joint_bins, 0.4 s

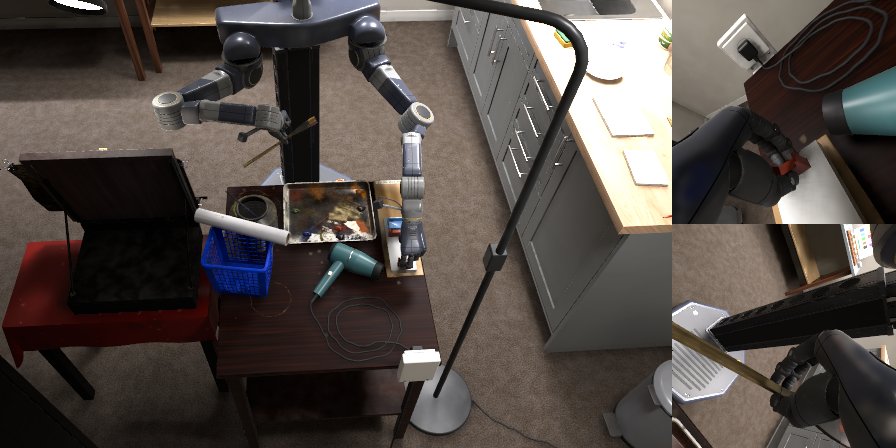R joints 50 94 -82 112 -43 97 52, 273 -120 173, 1 41 -91, -99 -11 -6, 7, tips 14 36 124, 24 57 125, 7 60 125, -10 43 57, -21 40 53. L joints 16 75 -68 36 59 -51 7, 751 161 49, 4 0 -100, -98 21 -4, 9, tips 14 -34 124, 24 -58 125, 5 -58 125, -10 -43 56, -22 -41 51. Torso joints 469. Base. Camera 1636 -310 1505, -58 16 -79, 24 97 2

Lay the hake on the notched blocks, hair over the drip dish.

128 128 128 128 128 128 128 0 128 128 128 128 128 128 128 128 128 128 128 128 128 128 128 128 128 128 128 128 128 128 56 128 132 128 128 124 128 128 124 128 128 129 131 127 128 130 128 128 128 128
